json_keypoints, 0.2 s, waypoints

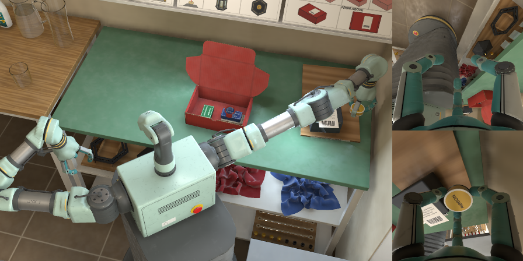R 32 -840 114, 0 1 -100, -100 0 0, 49, tips 0 -32 145, 29 17 146, -27 15 145. L 320 223 113, -1 -26 -97, 99 15 -4, 60, tips 0 38 147, 33 -19 146, -33 -19 146. Base. Camera -764 283 1553, 55 -28 -79, -47 -88 -1
{"right": {"points": [31.3, -840.3, 233.9, 65.9, -839.7, 114.0, -2.6, -839.6, 113.8], "thumb": [0.0, -31.6, 145.4], "index": [29.3, 17.1, 145.8], "middle": [-27.2, 15.2, 145.1]}, "left": {"points": [320.5, 253.8, 228.5, 359.4, 228.7, 110.7, 280.1, 217.1, 114.3], "thumb": [0.0, 38.1, 146.6], "index": [33.1, -18.9, 146.2], "middle": [-32.9, -19.0, 146.5]}, "base": [0.0, 0.0, 0.000]}

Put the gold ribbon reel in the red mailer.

{"right": {"points": [58.9, -809.7, 233.9, 86.4, -809.0, 114.0, 32.1, -808.9, 113.8], "thumb": [0.0, -25.0, 143.4], "index": [20.3, 11.4, 143.1], "middle": [-19.2, 11.5, 142.7]}, "left": {"points": [320.9, 254.1, 228.4, 359.4, 228.7, 110.6, 280.3, 217.0, 114.5], "thumb": [0.0, 38.3, 146.6], "index": [32.9, -18.6, 146.2], "middle": [-32.3, -18.7, 147.0]}}
